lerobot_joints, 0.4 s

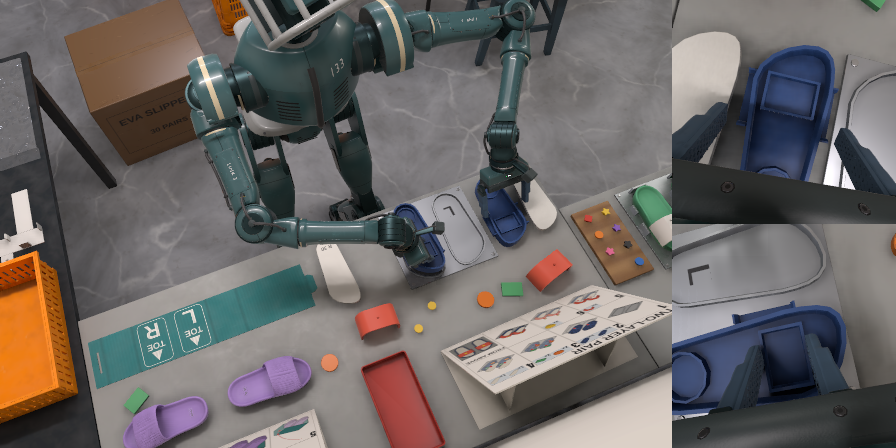R joints 69 3 -80 72 -101 66 -25, 475 146 50, 1 48 -88, 100 0 1, 42. L joints 43 84 -61 118 -120 55 42, 439 390 52, 46 0 -89, 1 -100 0, 106. Torso joints 343. Base. Camera 929 -213 1364, -42 12 -90, 36 93 -4
{"right_j1.pos": 69.2, "right_j2.pos": 2.6, "right_j3.pos": -79.9, "right_j4.pos": 72.4, "right_j5.pos": -101.5, "right_j6.pos": 65.5, "right_j7.pos": -25.0, "right_grip.pos": 38, "left_j1.pos": 43.3, "left_j2.pos": 83.9, "left_j3.pos": -60.7, "left_j4.pos": 117.7, "left_j5.pos": -120.4, "left_j6.pos": 55.4, "left_j7.pos": 41.7, "left_grip.pos": 96, "t1.pos": 343.0, "forward.pos": 0.0, "left.pos": 0.0, "turn_left.pos": 0.0}

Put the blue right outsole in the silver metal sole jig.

{"right_j1.pos": 68.0, "right_j2.pos": 2.8, "right_j3.pos": -80.3, "right_j4.pos": 71.5, "right_j5.pos": -101.7, "right_j6.pos": 64.3, "right_j7.pos": -25.8, "right_grip.pos": 33, "left_j1.pos": 41.8, "left_j2.pos": 81.7, "left_j3.pos": -61.8, "left_j4.pos": 116.0, "left_j5.pos": -123.2, "left_j6.pos": 54.4, "left_j7.pos": 42.3, "left_grip.pos": 96, "t1.pos": 343.0, "forward.pos": -0.1, "left.pos": -0.1, "turn_left.pos": 0.0}
